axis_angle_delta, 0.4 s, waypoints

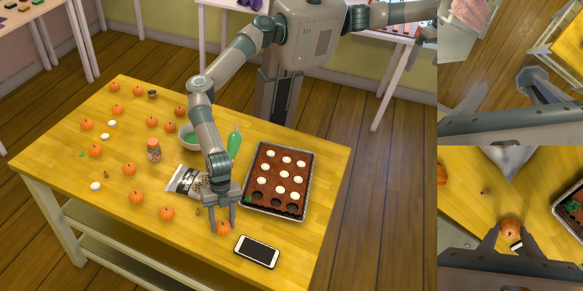R 721 -628 24, 25 -1 -97, 6 100 0, 55. L 429 324 323, 0 0 -100, 0 -100 0, 128. Base. Camera 1334 -868 1075, -67 24 -71, 32 95 2

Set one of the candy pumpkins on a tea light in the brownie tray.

right position: -0.5 3.1 4.1; rotation: 0.00 -0.01 1.00 6.3; gripper: 5.3
left position: 0.0 0.0 0.0
base: 0.0 0.0 0.0
